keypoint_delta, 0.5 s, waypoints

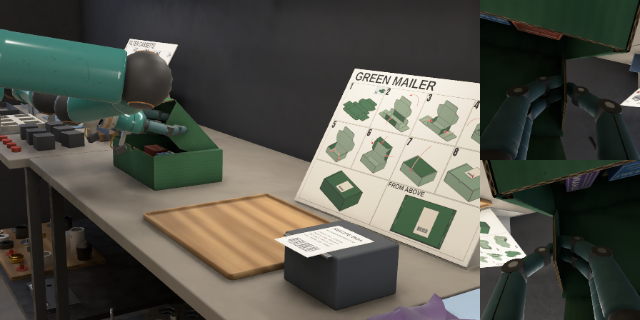R -129 256 1391, 87 25 43, -41 -13 90, 0, tips 0 -10 144, 12 3 144, -12 6 145. L -243 261 1571, 76 26 59, -64 13 76, 0, tips 0 14 145, 12 -3 144, -12 -3 145. Base. Camera 385, 0 23 97, 100 -1 0

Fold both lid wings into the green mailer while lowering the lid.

R502504502499501499499502499t500518491i500482489m500495498 L455501499504506498522507460t500511500i500486501m500484500
